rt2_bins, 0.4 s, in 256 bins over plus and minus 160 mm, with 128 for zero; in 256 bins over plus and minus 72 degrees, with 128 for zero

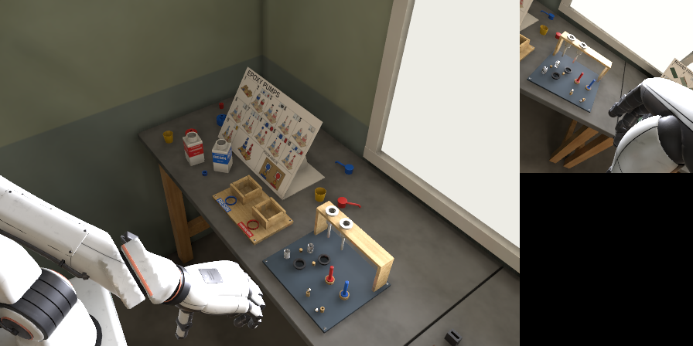R 383 -196 1114, 0 0 -100, 100 0 0, 111, tips 21 -16 175, 24 147 177, 7 85 155, -17 90 162, -37 110 155. Base. Camera 241 -658 1942, 33 65 -68, 89 -46 -1

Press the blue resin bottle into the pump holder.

0 128 128 128 128 128 128 73 128 128 128 128 128 128 129 125 114 129 123 99 129 115 87 128 128 128
